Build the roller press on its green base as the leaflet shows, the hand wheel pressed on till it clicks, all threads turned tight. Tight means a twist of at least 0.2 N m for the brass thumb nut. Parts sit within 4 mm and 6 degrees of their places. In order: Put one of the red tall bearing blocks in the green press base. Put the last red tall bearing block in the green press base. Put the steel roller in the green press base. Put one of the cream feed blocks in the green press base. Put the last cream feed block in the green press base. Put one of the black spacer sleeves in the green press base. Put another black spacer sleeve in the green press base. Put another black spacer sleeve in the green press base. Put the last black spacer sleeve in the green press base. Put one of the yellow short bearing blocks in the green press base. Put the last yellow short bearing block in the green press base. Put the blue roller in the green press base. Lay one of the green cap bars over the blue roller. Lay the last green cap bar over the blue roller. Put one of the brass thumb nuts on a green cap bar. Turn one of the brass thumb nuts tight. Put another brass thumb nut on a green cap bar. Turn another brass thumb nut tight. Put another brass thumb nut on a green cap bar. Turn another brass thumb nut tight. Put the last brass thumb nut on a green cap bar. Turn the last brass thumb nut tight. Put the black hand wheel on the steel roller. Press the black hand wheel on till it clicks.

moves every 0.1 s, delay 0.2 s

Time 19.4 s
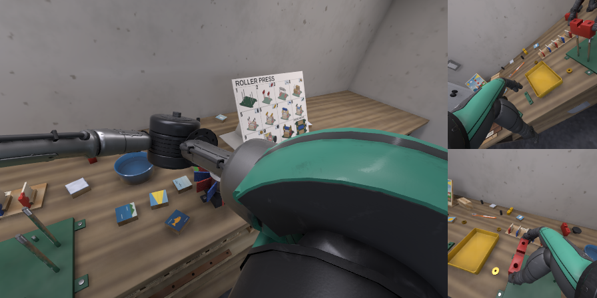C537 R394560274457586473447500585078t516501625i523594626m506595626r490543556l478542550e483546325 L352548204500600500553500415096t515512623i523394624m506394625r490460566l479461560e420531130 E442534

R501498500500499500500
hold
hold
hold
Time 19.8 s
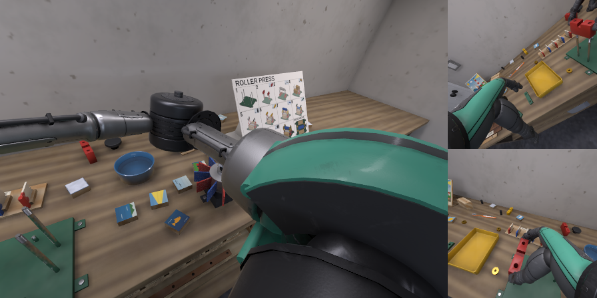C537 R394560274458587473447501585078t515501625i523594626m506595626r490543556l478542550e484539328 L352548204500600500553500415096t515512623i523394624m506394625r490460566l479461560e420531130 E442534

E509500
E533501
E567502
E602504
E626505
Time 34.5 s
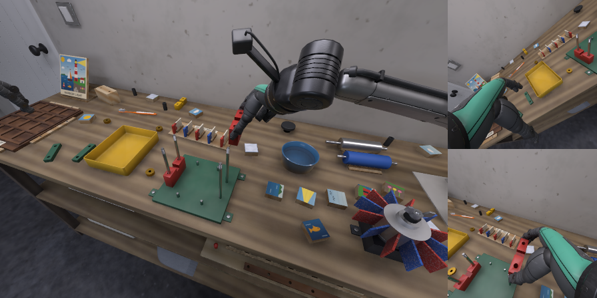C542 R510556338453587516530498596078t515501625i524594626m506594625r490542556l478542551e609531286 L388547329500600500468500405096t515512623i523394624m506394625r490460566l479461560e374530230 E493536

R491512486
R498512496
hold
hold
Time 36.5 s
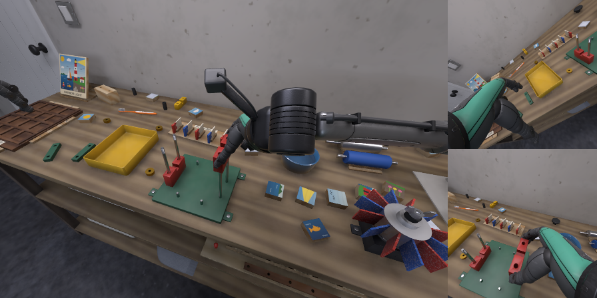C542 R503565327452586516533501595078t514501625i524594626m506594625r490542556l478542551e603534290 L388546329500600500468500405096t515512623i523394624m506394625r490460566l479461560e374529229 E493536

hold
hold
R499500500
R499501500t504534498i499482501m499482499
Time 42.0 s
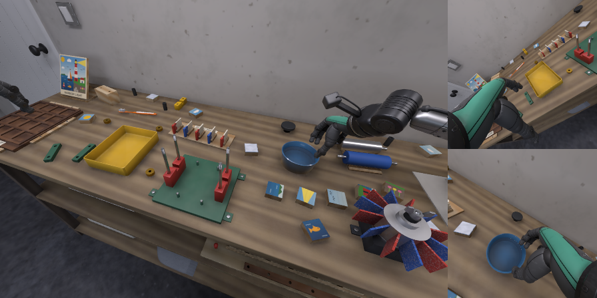C542 R574584353478597505524501597052t515514624i524581626m506581625r490540566l479540560e627531255 L388547329500600500468500405096t515512623i523394624m506394625r490460566l479461560e374529229 E493536

R560503521499498492500
R560504521499497492500
R558504521499497492500
R553504519499498493500e495500515
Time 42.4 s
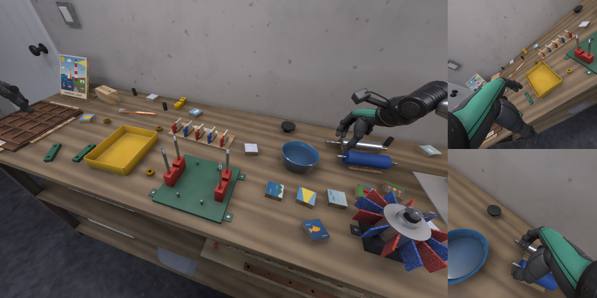C542 R599585362488599502522501598054t515513624i523581625m506581625r490540566l478539560e627532255 L388547329500600500468500405096t515512623i523394624m506394625r490460566l479461560e374529229 E493536

R541503514500499494500e496498512
R528501510
R513501505500500497500
hold
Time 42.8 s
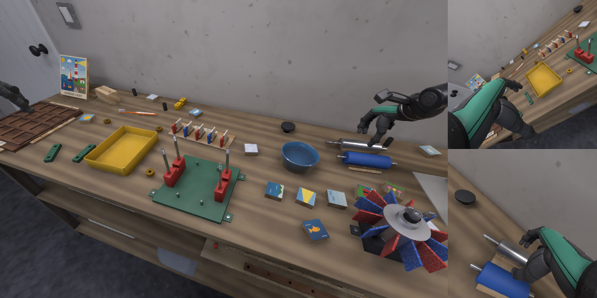C542 R619587369497600500519501598054t515513624i523581625m506581625r490540566l478539560e625532260 L388547329500600500468500405096t515512623i523394624m506394625r490460566l479461560e374530229 E493536

hold
hold
R498506504
R495512509
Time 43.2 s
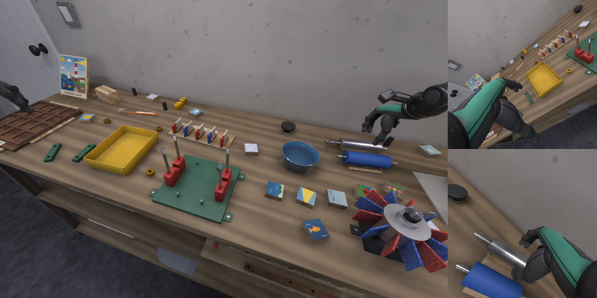C542 R625587371500600500518500598054t515513624i523581625m506581625r490540566l478539560e624532262 L388547329500600500468500405096t515512623i523394624m506394625r490460566l479461560e374529229 E493536

R494518511
R496521508
R498522504
R499522501
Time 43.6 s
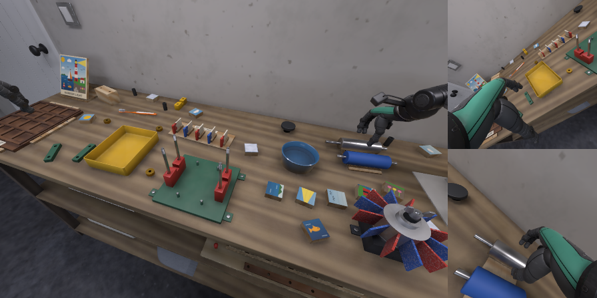C542 R623591373500600500518500598054t515513624i523581625m506582625r490540566l478539560e623533265 L388547329500600500468500405096t515512623i523394624m506394625r490460566l479461560e374529230 E493536

R499520500
R500516500
R501509500
hold
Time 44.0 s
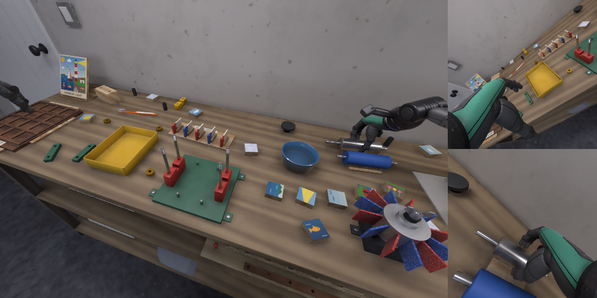C542 R622599375500600500518500598054t515513624i523581625m506582625r490540566l478539560e622535267 L388547329500600500468500405096t515512623i523394624m506394625r490460566l479461560e374529230 E493536

hold
hold
R498495497500500499500t500506500i500494500m500494500
R497492494t500512500i500489500m500489500
R498492495500500499500t500512500i500488500m500488500
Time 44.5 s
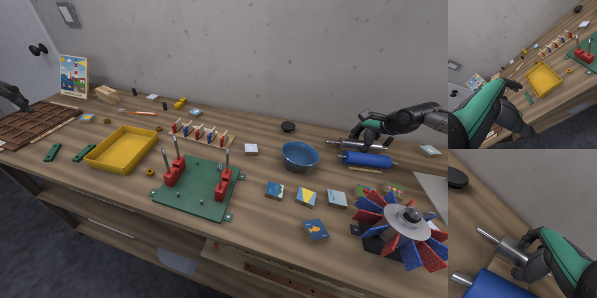C542 R623602375500600500518500598054t515513624i523581625m506581625r490540566l478539560e621536268 L388547329500600500468500405096t515512623i523394624m506394625r490460566l479461560e374529230 E493536

R499496498t500511500i500489500m500488500
Rt501506499i499495499m500495498
Rt502524493i498488497m500489495r500501498l501501498
R499499499t504540484i498481494m499482491r500500497
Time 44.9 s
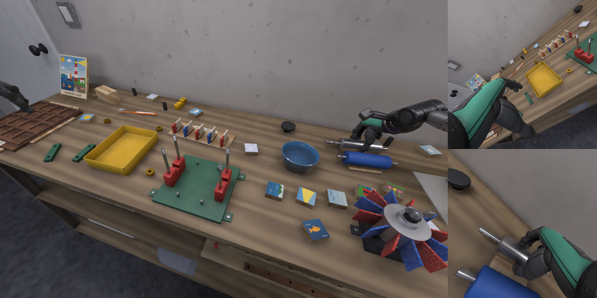C542 R622600373501600500519500598039t515520625i524574626m506574627r490540566l478539560e622535266 L388547329500600500468500405096t515512623i523394624m506394625r490460566l479461560e374529229 E493536

Rt505543482i498478493m499479491l501500497
Rt505544481i498475492m499476490r500500497l500500497
Rr500500497
Rl500500498
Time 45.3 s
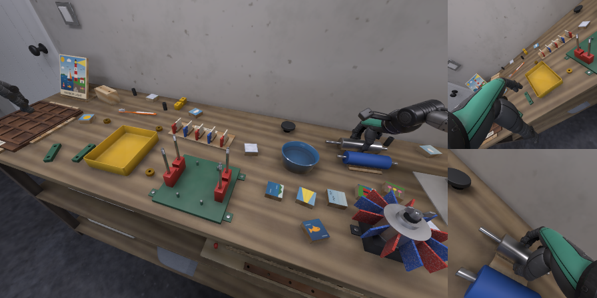C542 R622601373501600500518500598036t515522624i524573626m506574625r491540563l479539558e622535266 L388547329500600500468500405096t515512623i523394624m506394625r490460566l479461560e374529229 E493536

R500496500t505543481r500500497l501501498
R500492501
R500484502r499501497l500501498
R496473499500498500500
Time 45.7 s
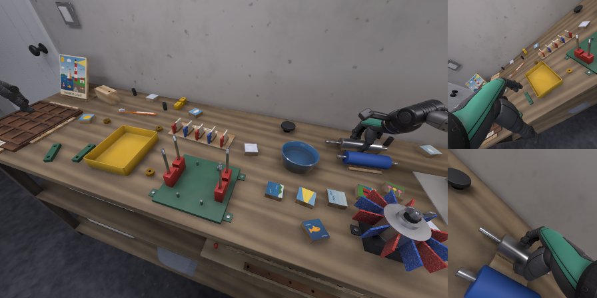C542 R622601373501600500518500598036t515522624i524573626m506573625r491540560l479540555e622535266 L388547329500600500468500405096t515512623i523394624m506394625r490460566l479461560e374529229 E493536

R490465495500494500500
R480461492500488500500r500501499l500501498
R473462491500484500500
R468465490500481500500
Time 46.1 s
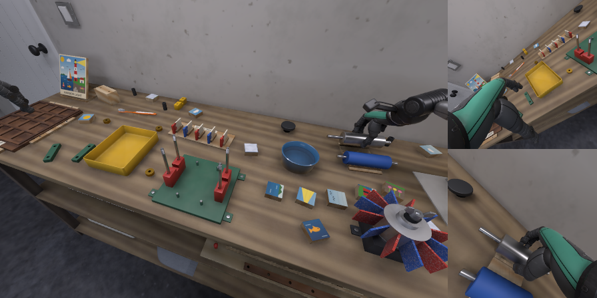C542 R621594373501600499516500599036t515522624i524573626m506573625r490541557l479541553e623533264 L388547329500600500468500405096t515512623i523394624m506394625r490460566l479461560e374529229 E493536

R468466490500480500500i497475492m500476491r500501499
R468466491500479500500
R469467491500480501500
R468467490500480501500
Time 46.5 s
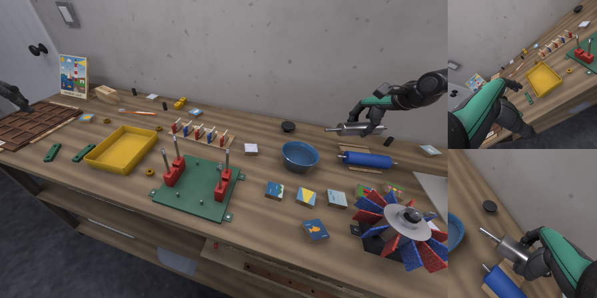C542 R608578369502600500490500599036t515522624i524573626m506573625r490542556l478542551e624531261 L388547329500600500468500405096t515512623i523394624m506394625r490460566l479461560e374529229 E493536

R468467490500480500500
R468469491500480500500
R468472491500480501500e496493510
R469476491499481501500e496492508
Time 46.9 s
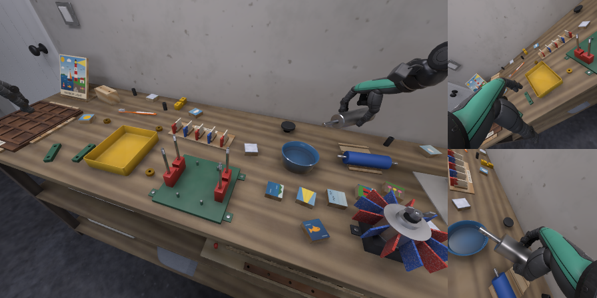C542 R595566365501600501462500592036t515522624i524573626m507573626r490542556l478542551e624530262 L388547329500600500468500405096t515512623i523394624m506394625r490460566l479461560e374529229 E493536

R469478491500481500500e495495509
R469483490500480500500e494498512
R469485490499480501500e493498513
R468488491499480501500
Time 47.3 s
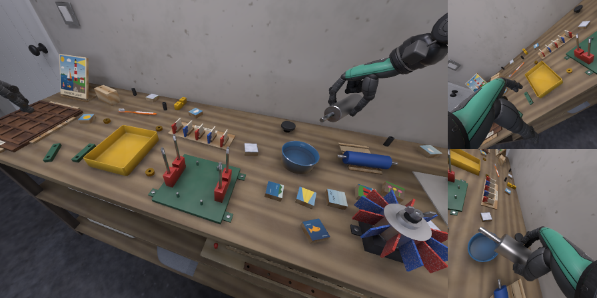C542 R583556362501600501438500578036t515522624i524573626m507573626r490542556l478542551e622527266 L388547329500600500468500405096t515512623i523394624m506394625r490460566l479461560e374529229 E493536

R468490491500480500500
R468493490500480500500
R468494490500481500500
R468496490500481500500
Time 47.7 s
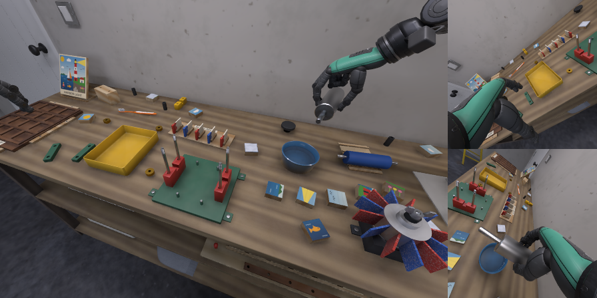C542 R570552358501600500418500557036t515522624i524573626m507573626r490542556l478542551e619527271 L388546329500600500468500405096t515512623i523394624m506394625r490460566l479461560e374529229 E493536

R469498490500480500500
R469498490500480501500
R469497491499480501500e487498515
R468497491499480500500
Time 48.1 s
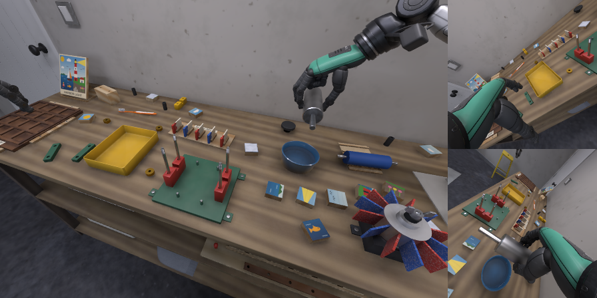C542 R557551354501600501405501532036t515522624i524573626m507573626r490542556l478542551e615527277 L388547329500600500468500405096t515512623i523394624m506394625r490460566l479461560e374529229 E493536

R468497490500480500500
R468498490500481500500
R469498490500481500500
R469497490500480500500
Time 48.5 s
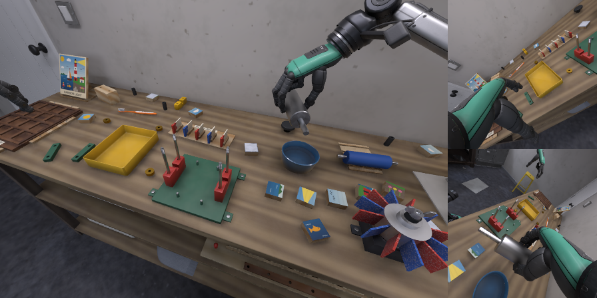C542 R544551351500600500400500504036t515522624i524573626m507573626r490542556l478542551e609526284 L388546329500600500468500405096t515512623i523394624m506394625r490460566l479461560e374529229 E493536

R468497490500480500500
R468497491500480500500e476498516
R468498490500480500500e475496516
R469497490500481500500e474496515
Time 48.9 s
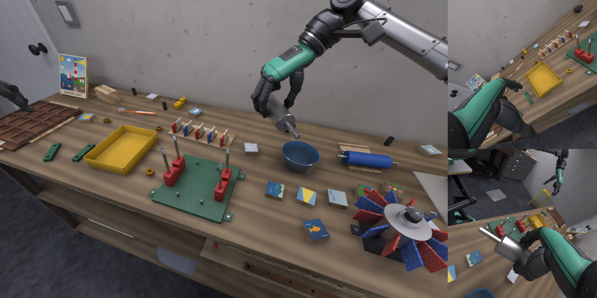C542 R533551347500600500402501479036t515522624i524573626m507573626r490542556l478542551e601527292 L388546329500600500468500405096t515512623i523394624m506394625r490460566l479461560e374529229 E493536

R469498490500481500500t506543481m498476490r500501500e472498515
R468496490500480500500e469497514
R468498490500480500500e466498514
R468498490500480500500e467497511
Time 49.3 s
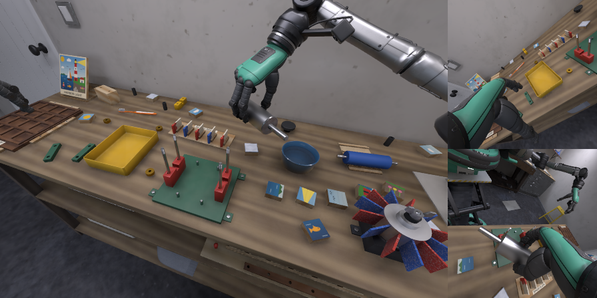C542 R520551344501600500412501453036t515522624i524573626m507573626r490542556l478542551e590526299 L388547329500600500468500405096t515512623i523394624m506394625r490460566l479461560e374529229 E493536

R469498490500480500500e465496510
R469498490500480500500e463496509
R469497490500481500500e462495507
R469498490500481500500e460495505
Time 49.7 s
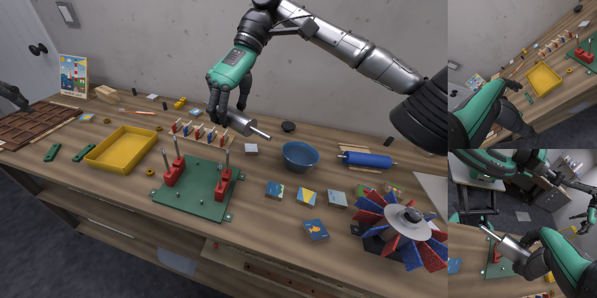C542 R506551340500600500429500430036t516522625i524573626m506573626r490543556l478542551e576525304 L388547329500600500468500405096t515512623i523394624m506394625r490460566l479461560e374530229 E493536

R469498490501480500500e460491502
R471508491501482500500e464492500
R475519492500485500500e470500499
R485530495500491500500e484510500
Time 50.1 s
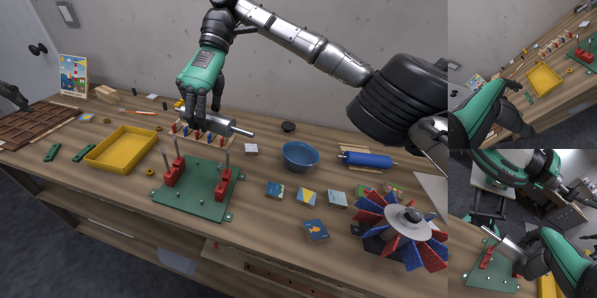C542 R492551336501600500455500411036t517522625i524573626m506573626r490543556l478542551e559523306 L388547329500600500468500405096t515512623i523394624m506394625r490460566l479461560e374529229 E493536

R495537498e498517501
R501538500e505518502
R502536500t503543481e505517501
R501533499e503515501
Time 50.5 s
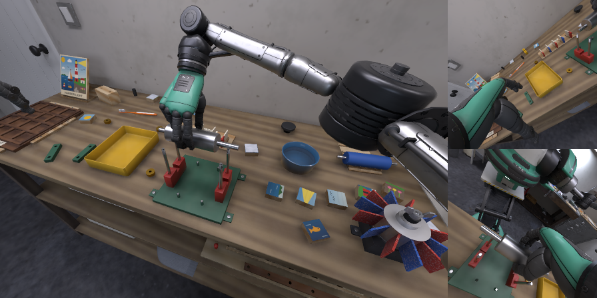C542 R485561334501600500468501405036t517522625i524573626m506573626r490543556l478542551e552526307 L388547329500600500468500405096t515512623i523394624m506394625r490460566l479461560e374530229 E493536

R500531499e502514500
R500529499e500513500
R500523500e500511499
R501512500e500506500
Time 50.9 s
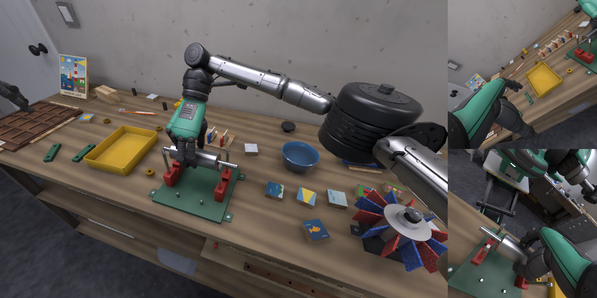C542 R485578334501600500468501405036t516522624i524573626m506573626r490543556l478542551e553533307 L388547329500600500468500405096t515512623i523394624m506394625r490460566l479461560e374529229 E493536

Re501501500
hold
R500496499
hold
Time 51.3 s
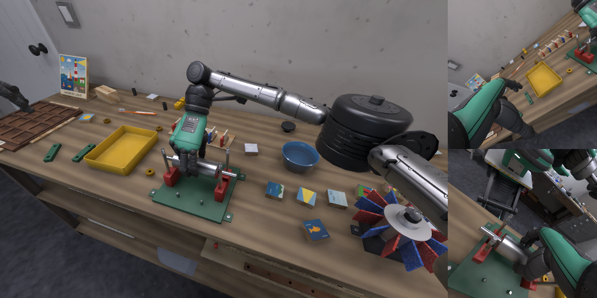C542 R485585334501600500468501405036t516522624i524573626m506573626r490543556l478542551e553536306 L388547329500600500468500405096t515512623i523394624m506394625r490460566l479461560e374529229 E493536

hold
hold
R500496499
hold
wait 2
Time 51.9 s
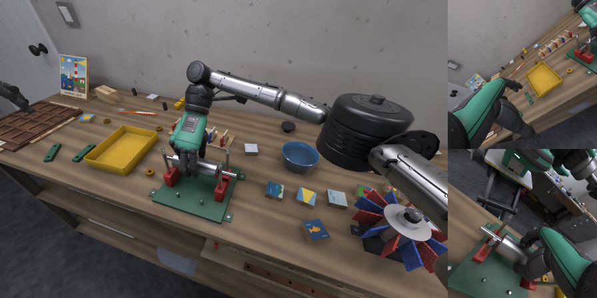C542 R485585334501600500468501405036t516522624i524573626m506573626r490543556l478542551e553536306 L388547329500600500468500405096t515512623i523394624m506394625r490460566l479461560e374529229 E493536

R501505500500499500500
R502512500499498500500
R502515500499498500500
R501512500
